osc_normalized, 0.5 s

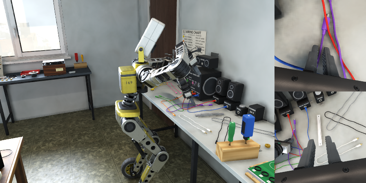R 372 -219 339, 57 0 -82, 0 -100 0, 23. L 465 14 15, 43 -17 -89, -35 -94 0, 12. Base. Camera -253 -1503 698, 16 93 -33, 98 -18 -4

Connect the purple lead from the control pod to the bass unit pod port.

[0.000, 0.000, 0.000, 0.000, 0.000, 0.000, 0.58, -0.044, 0.024, 0.021, 0.002, -0.003, 0.016, 1.00, 0.000, 0.000, 0.000]
